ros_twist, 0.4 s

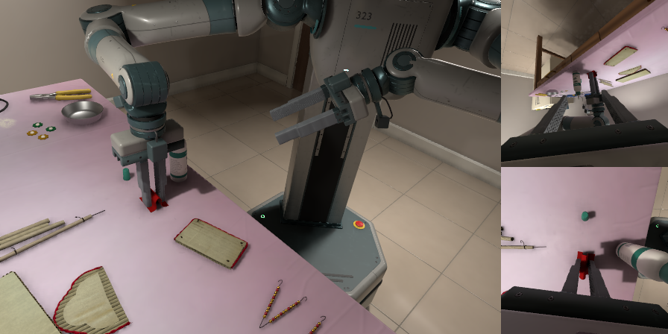R 433 -490 774, 0 0 -100, -65 76 0, 20. L 360 -238 938, 8 -86 -50, 100 10 0, 84. Camera 1024 -308 1302, -81 2 -58, -3 100 9

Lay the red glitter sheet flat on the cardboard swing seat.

right_twist: {linear: {x: 0.030, y: 0.041, z: 0.108}, angular: {x: 0.01, y: 0.00, z: -0.31}}
right_gripper: {position: 0.019}
left_twist: {linear: {x: 0.000, y: 0.000, z: 0.000}, angular: {x: 0.00, y: 0.00, z: 0.00}}
left_gripper: {position: 0.084}
